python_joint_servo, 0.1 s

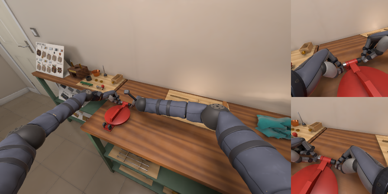R joints 75 8 -97 72 30 -52 124, 673 93 31, 22 54 -81, 93 -38 0, 0, tips 15 40 125, 17 53 126, 6 43 74, -10 41 67, -22 39 60. L joints 63 35 -68 52 120 -40 -29, 712 189 29, 0 -54 -84, -90 37 -24, 0, tips 15 -38 124, 18 -50 125, 6 -43 71, -10 -41 63, -21 -39 57. Torso joints 700. Base. Head 0 40. Camera 136 1 561, 76 0 -65, 0 -100 0
right.servo_j([1.313, 0.144, -1.695, 1.260, 0.521, -0.905, 2.156])
right.gripper.move(0.000)
right.move_thumb(0.015, 0.040, 0.125)
right.move_index(0.017, 0.053, 0.126)
right.move_middle(0.006, 0.043, 0.074)
right.move_ring(-0.010, 0.041, 0.067)
right.move_little(-0.022, 0.039, 0.060)
left.servo_j([1.093, 0.611, -1.181, 0.902, 2.088, -0.705, -0.508])
left.gripper.move(0.000)
left.move_thumb(0.015, -0.038, 0.124)
left.move_index(0.018, -0.050, 0.125)
left.move_middle(0.006, -0.043, 0.071)
left.move_ring(-0.010, -0.041, 0.063)
left.move_little(-0.021, -0.039, 0.057)
torso.move(0.700)
base.move(0.000, 0.000, 0.000)
head.move(0.000, 0.701)

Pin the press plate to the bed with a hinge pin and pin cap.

right.servo_j([1.311, 0.137, -1.694, 1.254, 0.520, -0.905, 2.156])
right.move_thumb(0.015, 0.045, 0.123)
right.move_index(0.017, 0.047, 0.124)
right.move_middle(0.006, 0.043, 0.071)
right.move_ring(-0.010, 0.041, 0.064)
right.move_little(-0.021, 0.039, 0.057)
left.servo_j([1.093, 0.612, -1.183, 0.909, 2.087, -0.703, -0.504])
left.move_thumb(0.015, -0.042, 0.123)
left.move_middle(0.007, -0.043, 0.071)
head.move(-0.002, 0.702)
